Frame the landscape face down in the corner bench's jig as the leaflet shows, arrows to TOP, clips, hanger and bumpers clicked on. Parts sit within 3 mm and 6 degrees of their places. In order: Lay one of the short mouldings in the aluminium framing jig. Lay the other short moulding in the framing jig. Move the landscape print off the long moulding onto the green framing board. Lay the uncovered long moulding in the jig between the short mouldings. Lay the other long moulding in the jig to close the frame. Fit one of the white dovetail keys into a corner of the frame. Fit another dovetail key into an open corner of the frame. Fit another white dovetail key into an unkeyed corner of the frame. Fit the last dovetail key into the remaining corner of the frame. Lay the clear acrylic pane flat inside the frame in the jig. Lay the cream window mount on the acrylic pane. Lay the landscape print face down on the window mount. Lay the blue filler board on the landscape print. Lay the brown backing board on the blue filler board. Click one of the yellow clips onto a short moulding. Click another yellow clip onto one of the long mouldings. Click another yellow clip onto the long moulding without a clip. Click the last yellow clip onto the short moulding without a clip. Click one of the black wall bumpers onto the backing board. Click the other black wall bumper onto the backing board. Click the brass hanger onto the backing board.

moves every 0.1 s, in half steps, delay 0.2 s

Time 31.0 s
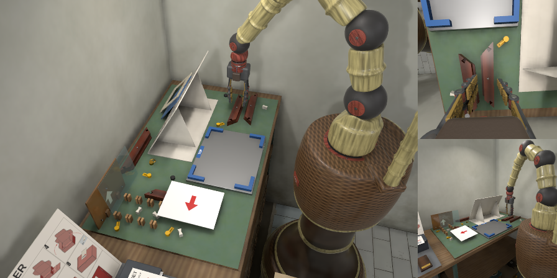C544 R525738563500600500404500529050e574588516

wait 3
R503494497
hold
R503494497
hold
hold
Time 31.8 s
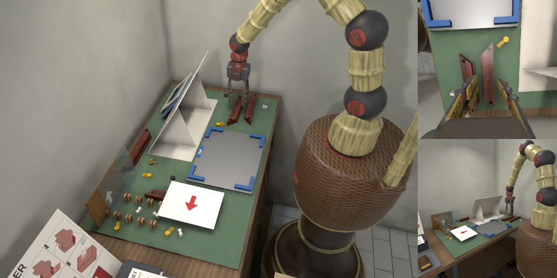C544 R525737563500600500404500529050e574588516

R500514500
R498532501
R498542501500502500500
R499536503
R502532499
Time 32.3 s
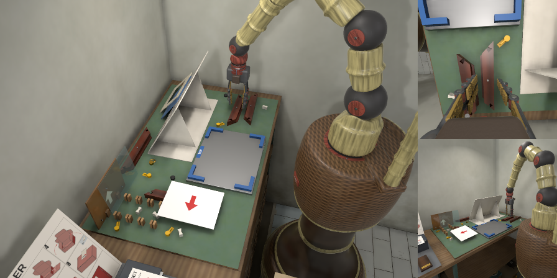C544 R524743563500600499404501529050e571591518

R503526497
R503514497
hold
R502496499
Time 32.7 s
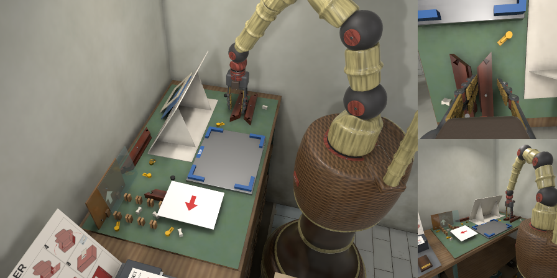C544 R524749563500600500405500530050e569595520

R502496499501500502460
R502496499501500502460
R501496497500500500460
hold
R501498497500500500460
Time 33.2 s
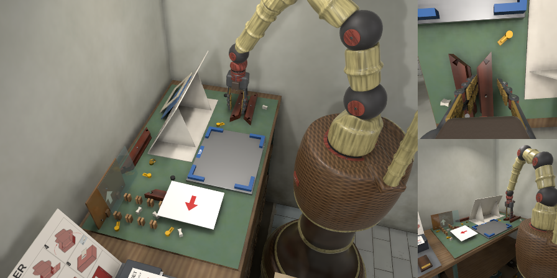C544 R524749563500600500405500530049e569595520

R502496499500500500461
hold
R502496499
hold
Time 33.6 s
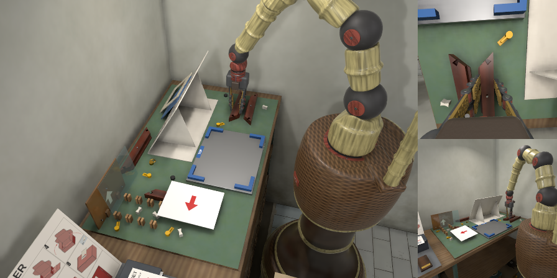C544 R524749563500600500405500530032e569595521

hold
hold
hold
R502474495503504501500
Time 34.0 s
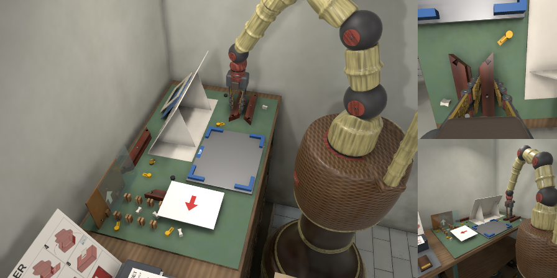C544 R524749563500600500405500530031e569595521

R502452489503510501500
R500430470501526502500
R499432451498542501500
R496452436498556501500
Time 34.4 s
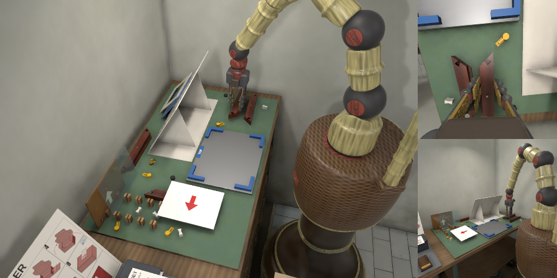C544 R524742561499600501407499537031e572590516

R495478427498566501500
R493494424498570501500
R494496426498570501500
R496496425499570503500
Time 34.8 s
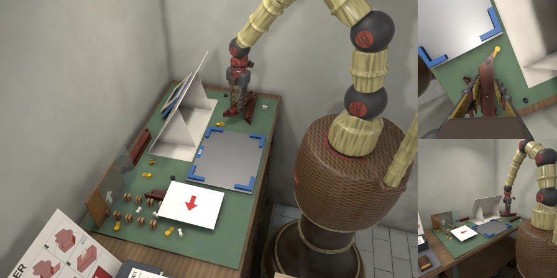C544 R523736548499600501432499573031e575584507

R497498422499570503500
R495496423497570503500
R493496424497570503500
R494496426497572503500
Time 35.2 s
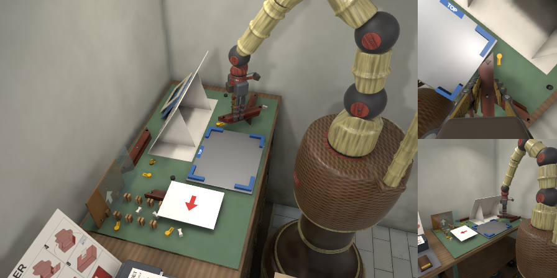C544 R521736533498600501474499596031e575582499

R495498427498568501500
R498508441498556501500
R499518458498540501500
R503524478498520501500
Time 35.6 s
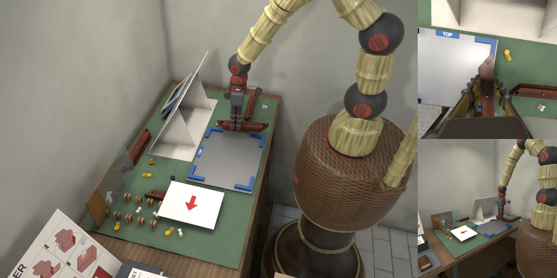C544 R520736519498600502519499598031e575581493

R502522493
R502512499
hold
R502496499
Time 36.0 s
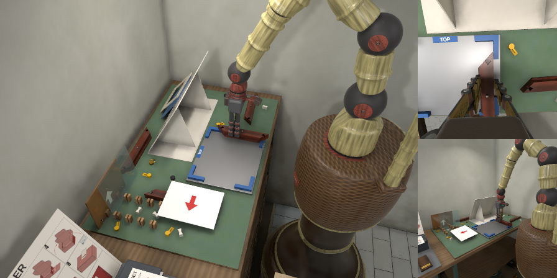C544 R520741516498600501527500596031e572583493

hold
R502498499500502500500
hold
hold
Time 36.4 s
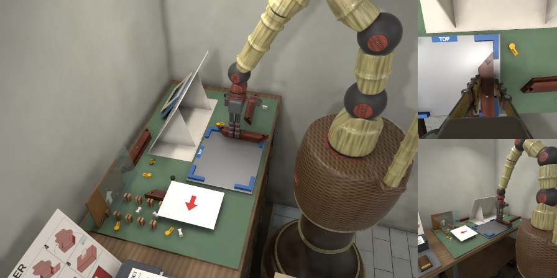C544 R520741516498600501528500596031e572583493

hold
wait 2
R486494503
R471492508
R462492512
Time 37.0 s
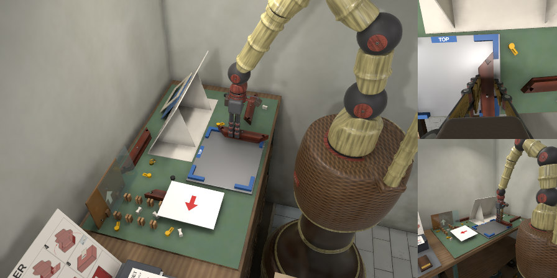C544 R519741516498600501528500596031e572583493

R467494510
R481494507501500502500
hold
R504496499
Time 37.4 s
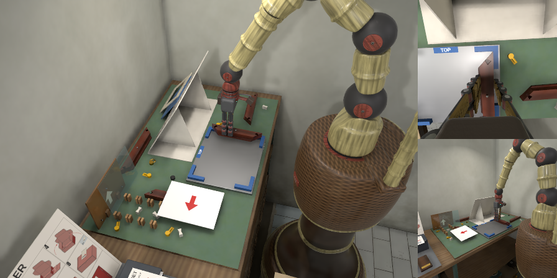C544 R512741519498600501528500596031e568585494

hold
hold
hold
hold
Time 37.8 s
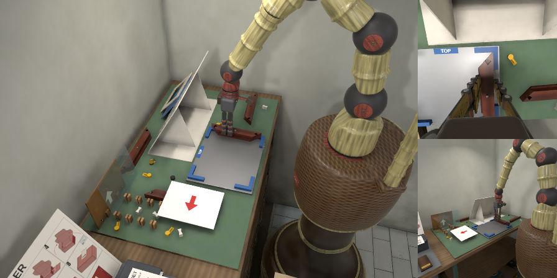C544 R513741518497600501528500596031e569585494

hold
R502496499498500501500
R500498500
R500504500
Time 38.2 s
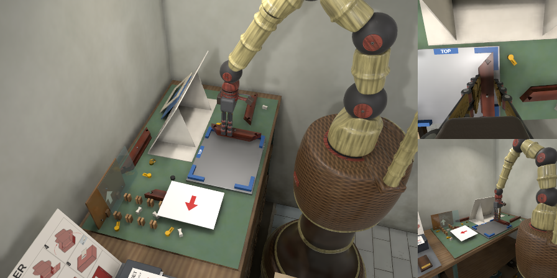C544 R512741518497600501528500596031e569585494

R502508499
R504508499
R506502498
R506500498
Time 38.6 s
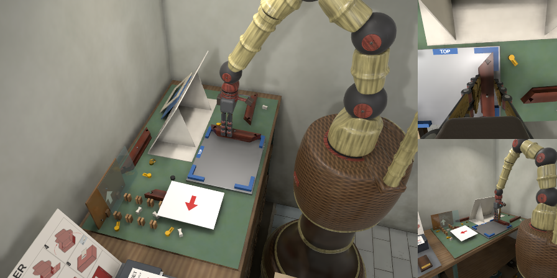C544 R512743519497600500528500596031e567586495

hold
R504500499
R502502499
R502506499499500498500
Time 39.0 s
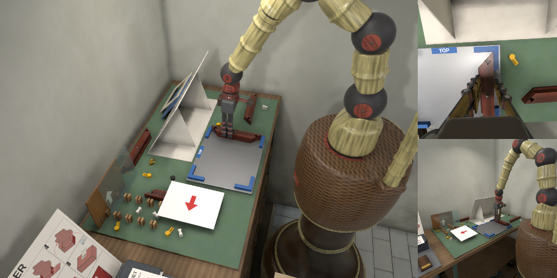C544 R513743518497600500528500596031e567586495

R500508500499500496500
R501508502
R501506502499500496500
R503502501
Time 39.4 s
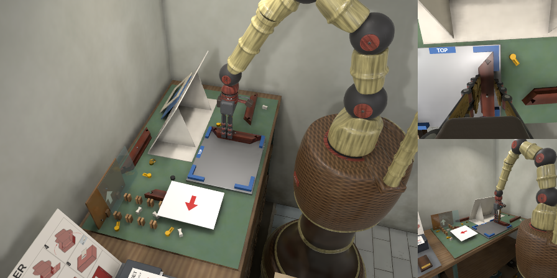C544 R512745519499600500528501596031e565588496

hold
hold
R502498499501500502513
hold
hold
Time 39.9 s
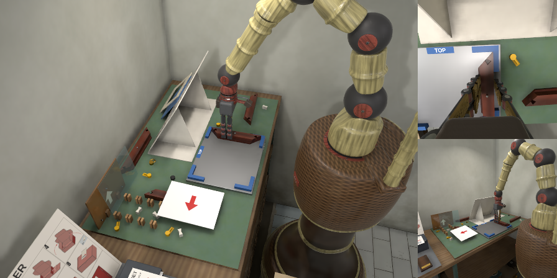C544 R512746519500600499528501596031e564588497

hold
hold
hold
hold
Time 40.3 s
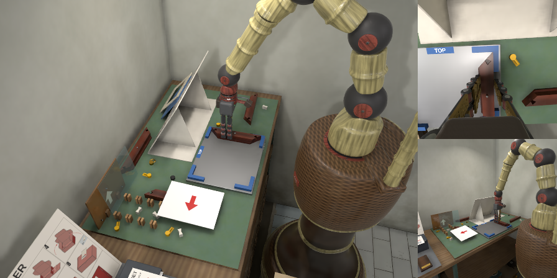C544 R512746519500600499528501596037e564588497

hold
hold
hold
R502474499
R505452502502494499506
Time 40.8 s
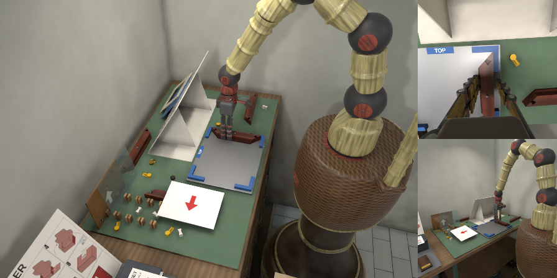C544 R512746519500600499528501596044e565588497

R516440522502478499500
R530450540499458498500
R541470560499442498500
R543486572500430500500
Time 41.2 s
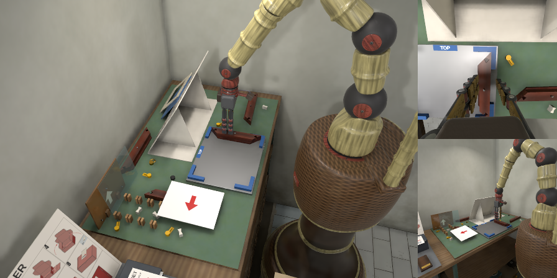C544 R515737523500600500514500599046e571583496

R546498575502426499500
R546498575502426499500
R548498572502426499500
R548496574502426499500
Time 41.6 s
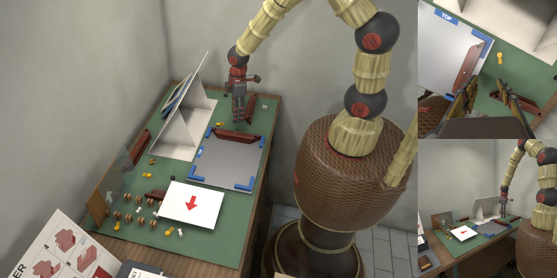C544 R524736538500600499466501594050e576582502

R548496574502424499500
R548496574502424499500
R548498572502426499500
R547500570502428499500
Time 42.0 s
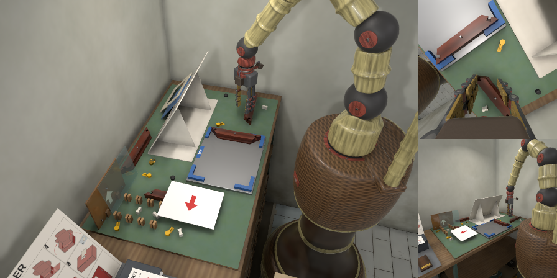C544 R533735553500600499423501564050e580583509

R538508558502440499500
R528516543502454499500
R516524520502476499500
R507524506
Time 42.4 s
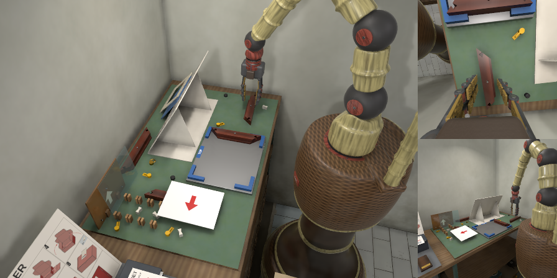C544 R541737565500600499404500527050e582585516

R503516497
R501504497503500501500
hold
hold
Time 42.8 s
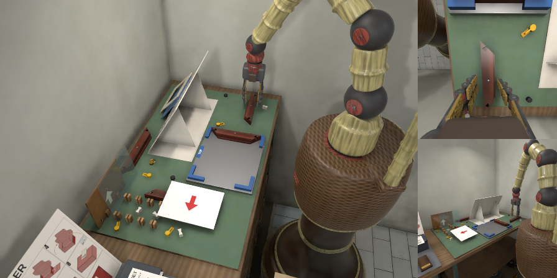C544 R541741566500600500403500524050e581587518

R504496499500500500500
hold
hold
hold
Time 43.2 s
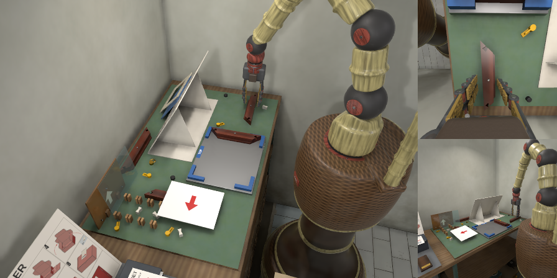C544 R541741566500600500403500524050e581587518

hold
R501508497
R500520500
R500530500
R500528500
R503524497
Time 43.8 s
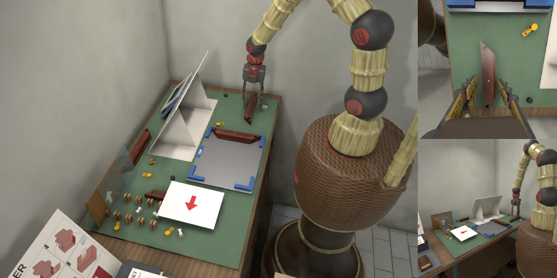C544 R541744566500600500403500524050e580589520

R503518497
hold
hold
hold
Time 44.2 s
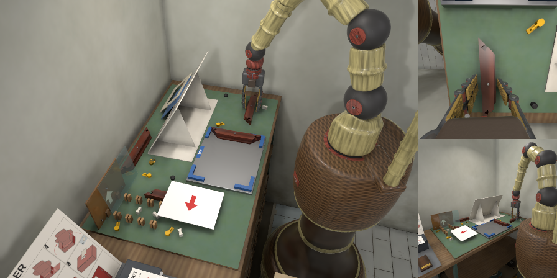C544 R541749566500600500403500524050e578592522

R501498497500502500460
R501498497500502500460
R502496499500500500460
R502496499
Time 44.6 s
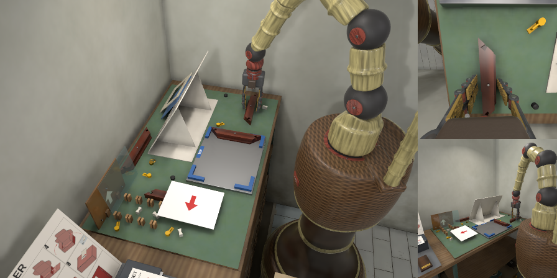C544 R541749566500600500403500525050e578592522

hold
R503498497500500500460
R501496497500500500461
hold
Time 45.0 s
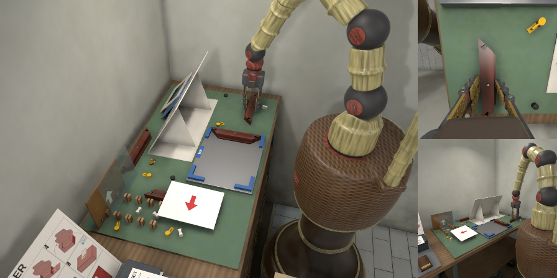C544 R541749566500600500403500524032e578592522

R502496499
hold
hold
hold
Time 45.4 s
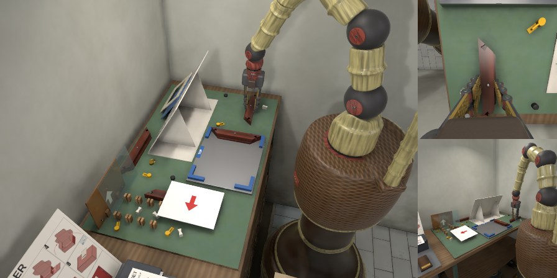C544 R541749566500600500403500524031e578592522

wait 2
R500478487500504500500
R495460474500510500500
R483446447500522500500
R475448420500534500500
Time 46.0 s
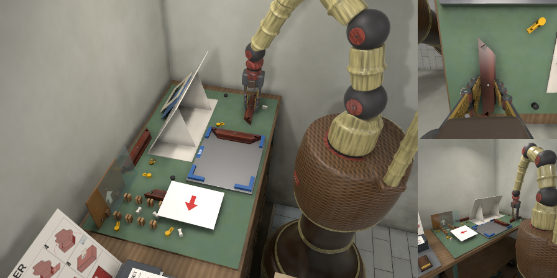C544 R541747565500600500403500526031e579589519

R468448401500542500500
R465448393500546500500
R465454392497548499500
R463462388497548499500
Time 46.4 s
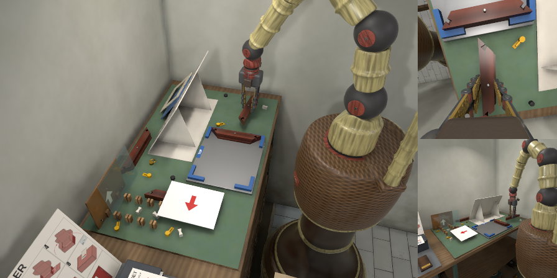C544 R535737549500600501412500548031e581582506

R463472386496548499500
R460478385498550501500
R462486384498550501500
R461492382498550501500
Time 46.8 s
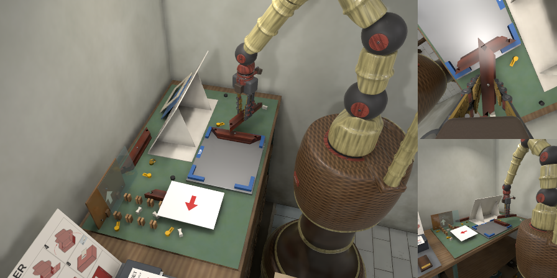C544 R527731527502600501433501574031e581578493

R461496382496552501500
R461500382498552501500
R461504382498550501500
R461508382498550501500
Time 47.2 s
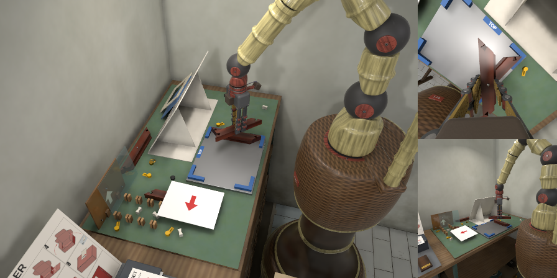C544 R519730504502600501463500593031e578577484

R462512384496552501500
R463516386498550501500
R464518390497548499500
R465518398498544501500
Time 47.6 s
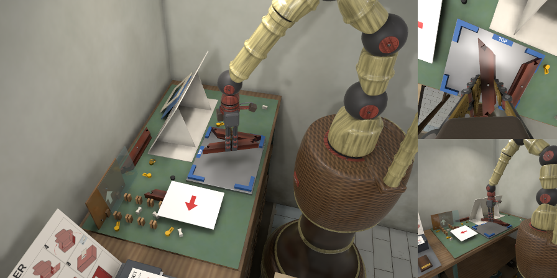C544 R511732481502600501497500600031e572579474

R474524422496534501500
R483528449496524501500
R491528476
R498526494
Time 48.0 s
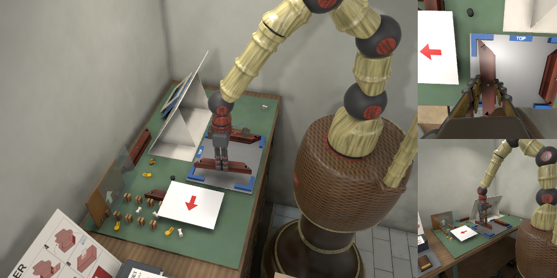C544 R505737462503600500524499597031e565584467

R501516502
R503504503500500500500
hold
hold
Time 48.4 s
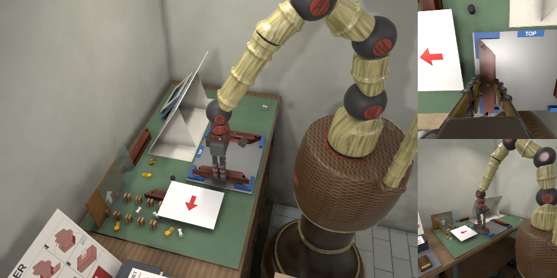C544 R504742460503600499527500596031e562586467

hold
hold
hold
R499498504
R500498506
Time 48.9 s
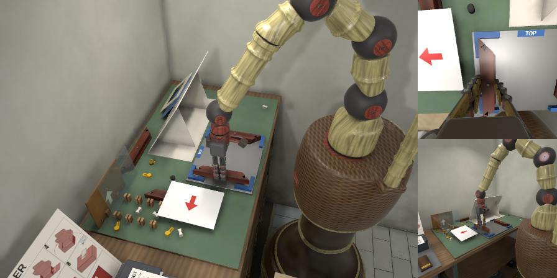C544 R504741460503600499528500596031e562586467

hold
hold
hold
hold
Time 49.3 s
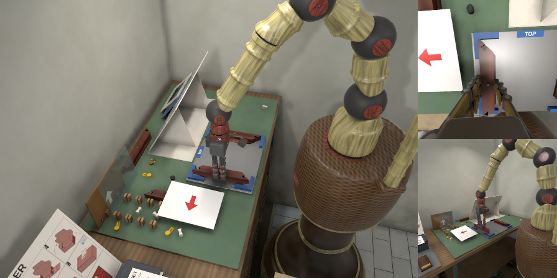C544 R504742461503600499527500596031e562586467

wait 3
R501496504
R503502503500502500500
R503506503
R501508504
R497502503
hold
R499498503
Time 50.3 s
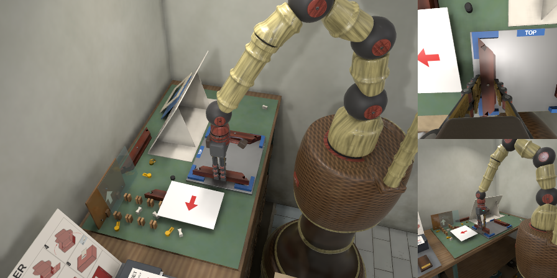C544 R504743461503600499528500596031e561587467

R501500502
R501504502
R503506501501500502500
R503508501
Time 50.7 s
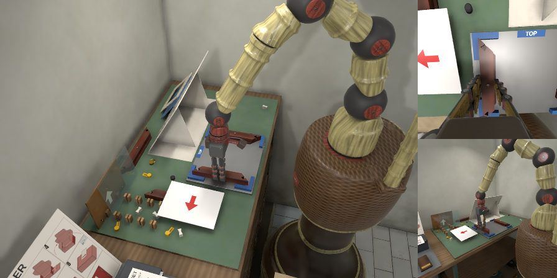C544 R503744461503600499528500596031e560588467

R504506499501500504500
R504506499501500504500
R504502499
hold
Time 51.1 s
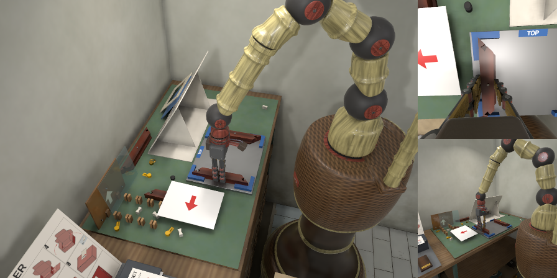C544 R503746461501600500528499596031e560588466

hold
R503498501500500500513
hold
hold
hold
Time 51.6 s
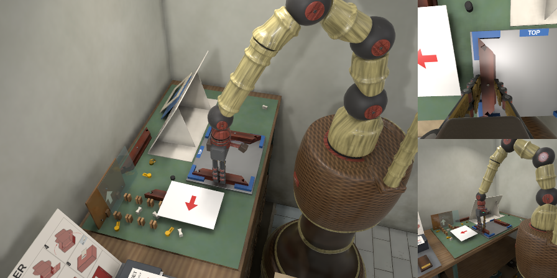C544 R504746461501600500528499596031e560588466

hold
hold
hold
hold
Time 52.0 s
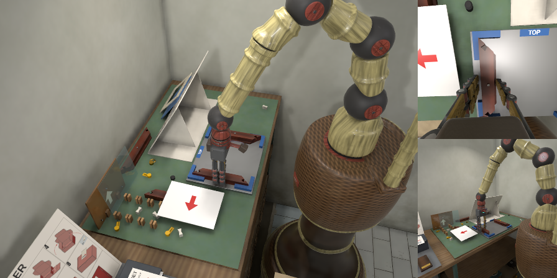C544 R504746461501600501528499596044e560588466

R501474502
R502450499499496503472
R503430490504484511500
R510432481509470518500
R512450470520456525500
R512476464529448526500
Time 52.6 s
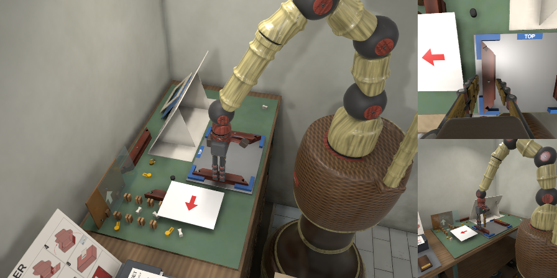C544 R504737459496600502521499598044e570581465

R511492460533446526500
R509496461531446527500
R512496462532446529500
R513496461534444528500
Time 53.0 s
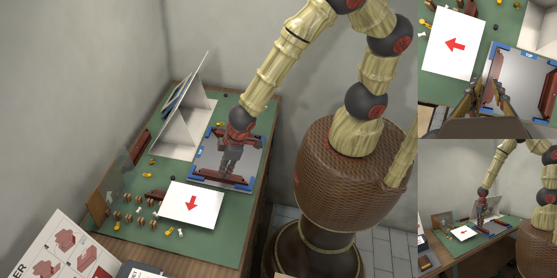C544 R506733452475596516489481597017e582581459

R515496458536442529500
R512496457536442529500
R512502457538444529500
R510506458544448527500
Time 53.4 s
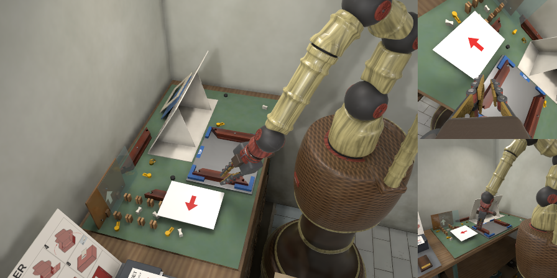C544 R508732444450583523460454579016e596590458

R512516457550452526500
R511522455552456526500
R511530460551462524500e465562421
R505536468546468521500e456562409
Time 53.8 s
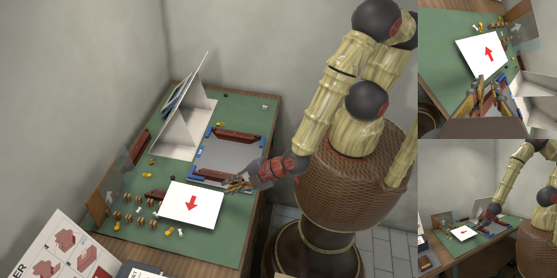C544 R510735435428564525449425543016e598601450

R498540482533478514500e452556422
R492538496515490507500e457544446
R493522505e470524470
R498508507e484512487
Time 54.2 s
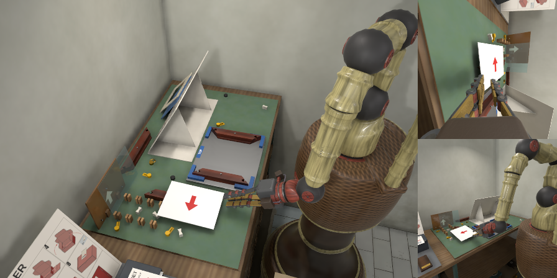C544 R510743428416547526453412510016e589611436

Re494504496
hold
hold
hold
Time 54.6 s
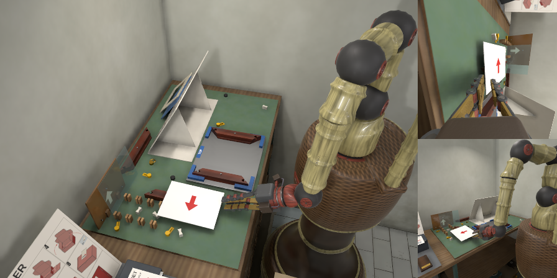C544 R510745429415547526454412509016e588612434

hold
hold
R495510508
R486520514500498500500
R480520516
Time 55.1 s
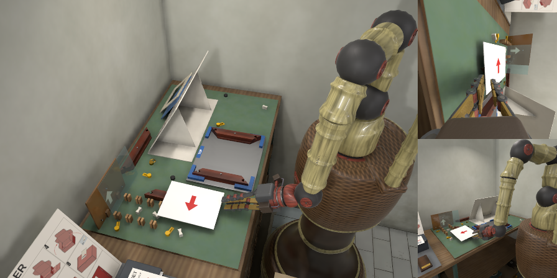C544 R509745429415547526454412509016e587613434

R478508510
R480500509
R484496508
R491496505
